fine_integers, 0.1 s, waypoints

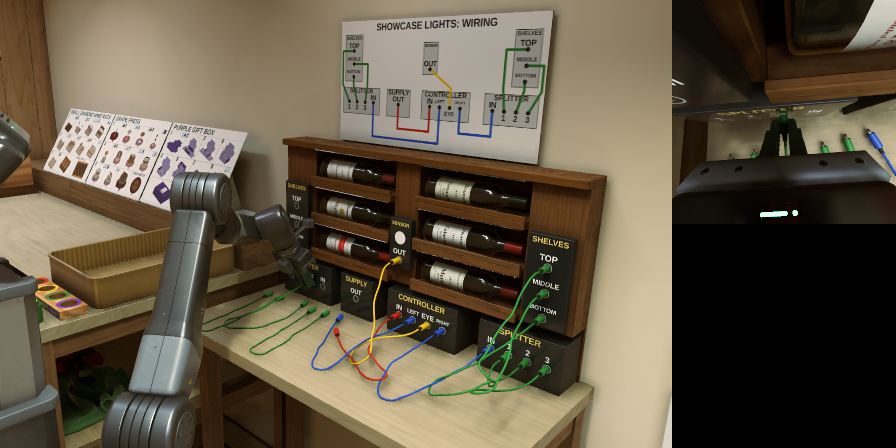R 710 309 840, 52 0 -85, 0 -100 0, 11. Base. Camera -347 -797 1414, 70 66 -26, 69 -72 1
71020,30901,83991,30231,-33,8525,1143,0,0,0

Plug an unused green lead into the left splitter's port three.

71160,30937,84069,30201,-23,8687,3043,38,2,4
